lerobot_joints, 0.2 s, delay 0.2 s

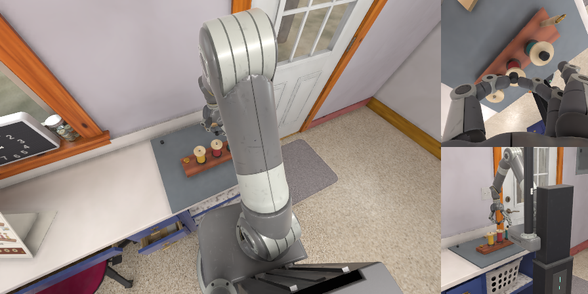R joints -17 26 -16 112 -8 53 111, 546 14 985, -3 -5 -100, -60 -80 6, 13, tips 0 -20 158, 30 94 176, 0 16 161, -30 96 176. Torso joints 803. Base. Head -15 56. Camera 9 139 1661, 55 -14 -82, -25 -97 0
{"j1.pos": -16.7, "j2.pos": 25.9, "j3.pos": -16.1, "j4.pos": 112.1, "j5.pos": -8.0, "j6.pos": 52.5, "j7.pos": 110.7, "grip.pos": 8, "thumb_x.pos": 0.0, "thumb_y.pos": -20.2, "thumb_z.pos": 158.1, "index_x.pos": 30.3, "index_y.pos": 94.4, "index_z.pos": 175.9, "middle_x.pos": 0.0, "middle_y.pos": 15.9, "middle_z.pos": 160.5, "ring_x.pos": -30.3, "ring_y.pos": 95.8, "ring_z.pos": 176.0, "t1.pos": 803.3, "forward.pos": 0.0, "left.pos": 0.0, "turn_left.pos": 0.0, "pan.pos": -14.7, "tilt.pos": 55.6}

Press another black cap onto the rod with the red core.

{"j1.pos": -20.4, "j2.pos": 23.5, "j3.pos": -17.7, "j4.pos": 118.4, "j5.pos": -5.9, "j6.pos": 48.5, "j7.pos": 120.0, "grip.pos": 0, "thumb_x.pos": 0.0, "thumb_y.pos": -12.3, "thumb_z.pos": 153.9, "index_x.pos": 30.3, "index_y.pos": 94.4, "index_z.pos": 175.8, "middle_x.pos": 0.0, "middle_y.pos": 3.4, "middle_z.pos": 154.0, "ring_x.pos": -30.3, "ring_y.pos": 96.1, "ring_z.pos": 175.7, "t1.pos": 803.3, "forward.pos": 0.0, "left.pos": 0.0, "turn_left.pos": 0.0, "pan.pos": -14.6, "tilt.pos": 55.6}
